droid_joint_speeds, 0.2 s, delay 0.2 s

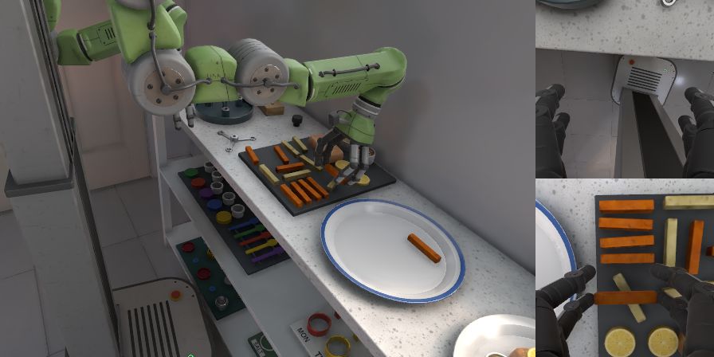R joints -4 8 68 17 118 149 23, 495 -176 66, -34 -4 -94, -16 99 1, 59, tips 18 -39 146, 18 36 146, -18 45 147, -18 -44 146. L joints -5 -63 35 138 125 141 -126, 183 188 70, 0 0 -100, 22 -98 0, 126, tips 18 74 147, 18 -74 147, -18 -74 147, -18 74 147. Torso joints 808. Base. Camera 30 -806 565, 35 74 -58, 93 -37 9

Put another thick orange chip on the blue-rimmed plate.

[0.48, 0.04, -0.05, 0.04, 0.12, -0.26, -0.29, 0.54, 0.000, 0.000, 0.000, 0.000, 0.000, 0.000, 0.000, 0.000, 0.000, 0.000, 0.000, 0.000, -0.01, -0.03, 0.04, 0.01, -0.03, 0.04, -0.02, 0.00, 0.000, 0.000, 0.000, 0.000, 0.000, 0.000, 0.000, 0.000, 0.000, 0.000, 0.000, 0.000, -0.009, 0.000, 0.000, 0.00]
